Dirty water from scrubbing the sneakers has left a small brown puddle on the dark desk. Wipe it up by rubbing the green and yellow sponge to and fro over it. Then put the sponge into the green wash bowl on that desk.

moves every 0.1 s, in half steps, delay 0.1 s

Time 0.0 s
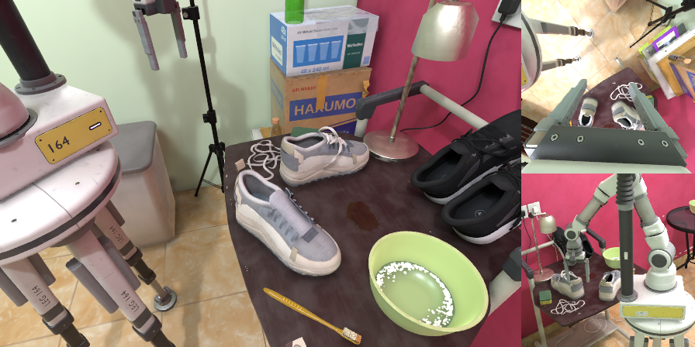C540 R443558423500600500554500584080e411435371

hold
R507502502
R518508507499498498500
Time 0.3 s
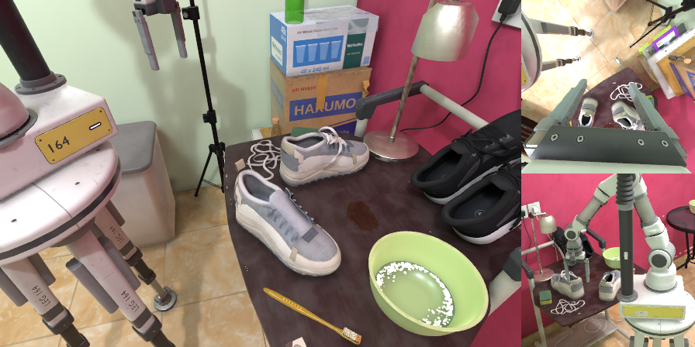C540 R444558423500600500554500584080e411435371

R542516514500496497500
R565526522499494496500
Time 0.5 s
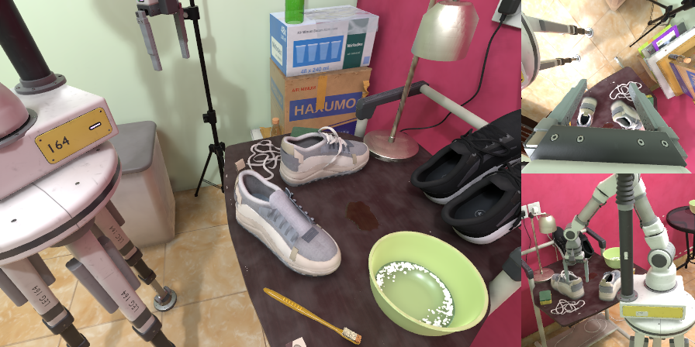C540 R446559423501600500553500585080e412435371

R587534528499492496500
R599538534500492493500
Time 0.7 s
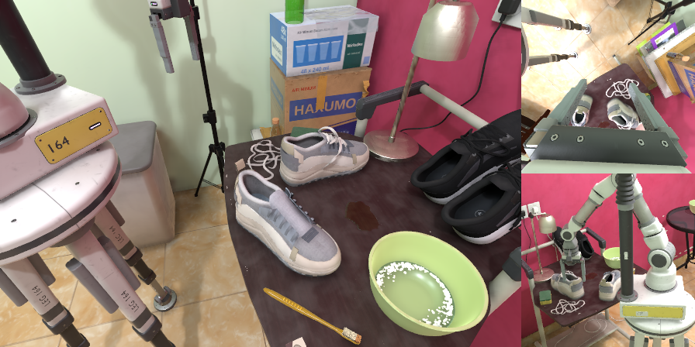C540 R453562426502600500551499586080e416438374

R608540535500490493500
R609542537499490491500
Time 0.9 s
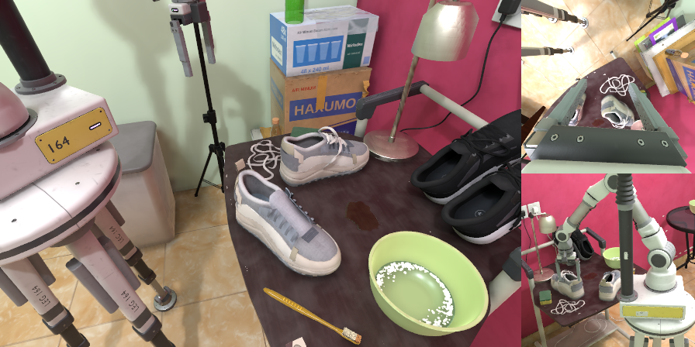C540 R463566429504600500549498587080e422442379

R610542536499490491500
R610542539501490492500
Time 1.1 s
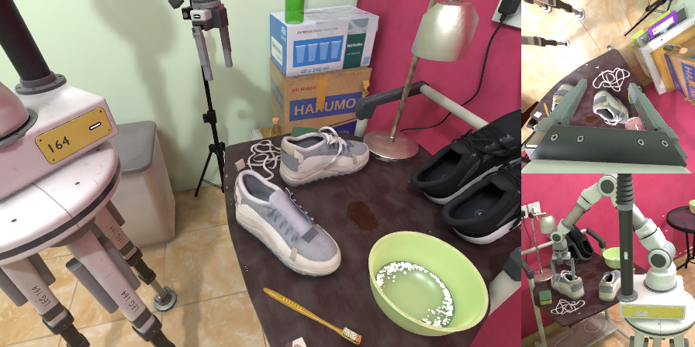C540 R473570432506600499546498589080e429447383

R610540539501490492500
R609542537501490492500
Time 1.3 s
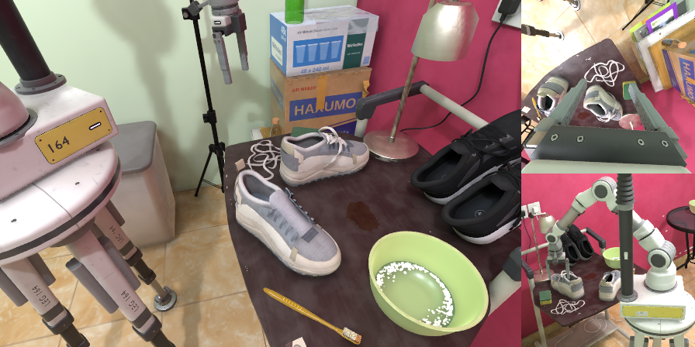C540 R484574436509600499543497590080e435453387

R606544537499490491500
R608550535499490491500
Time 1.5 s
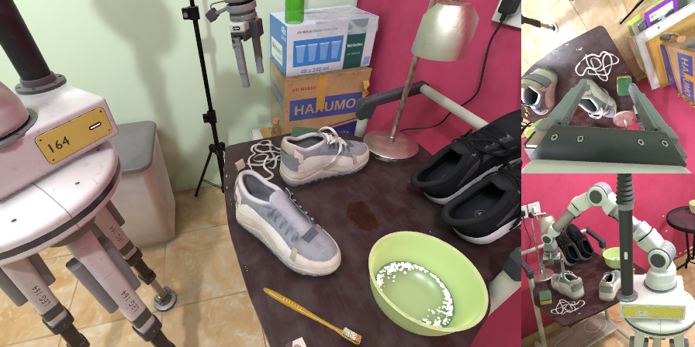C540 R495578439511599499539496592080e441459390

R601558533500490490500
R596568529500490490500
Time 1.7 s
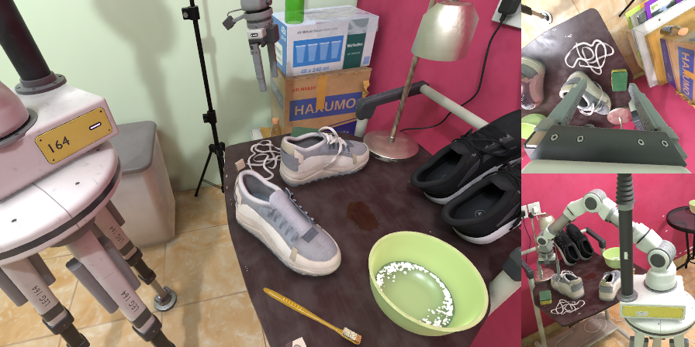C540 R505583442514599499536496593080e446468393

R585582525500490490500
R573594521501488492500
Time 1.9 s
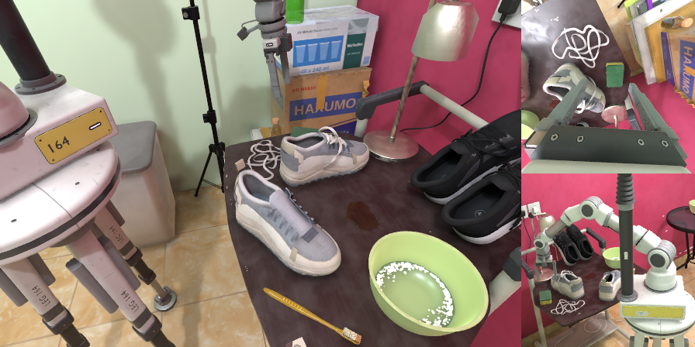C540 R514590445517599499533496594080e451477396

R558598515501488492500
R545596511500490493500
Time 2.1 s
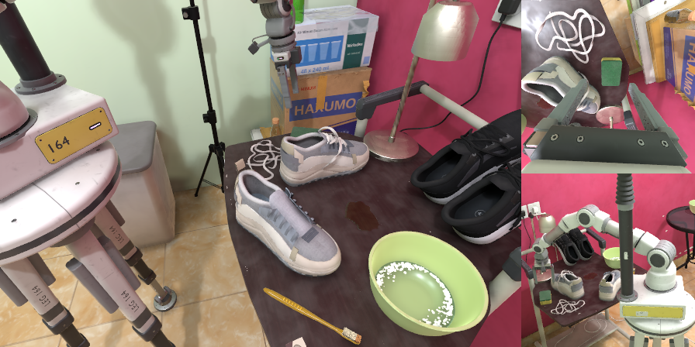C540 R521599446519598499529495595080e455487398

R530580508500494493500
R517558503501496494500
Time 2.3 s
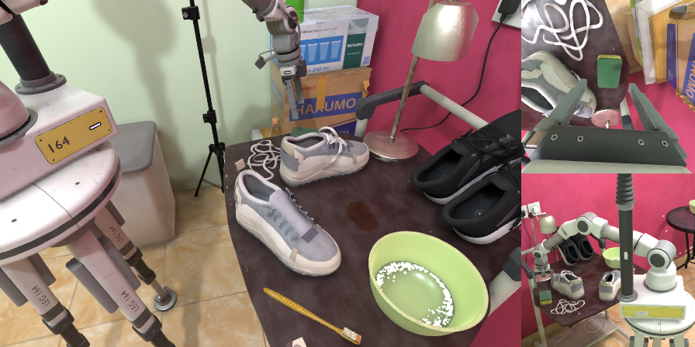C540 R525608447521598500526495596080e458497400

R508530501
hold
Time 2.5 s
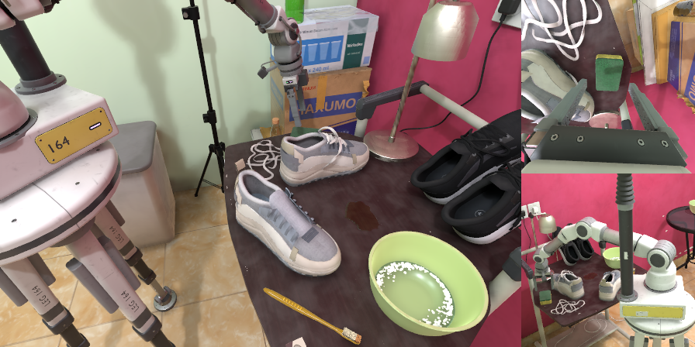C540 R526613447523597500525494597080e459502401

R500502500500498500500
hold
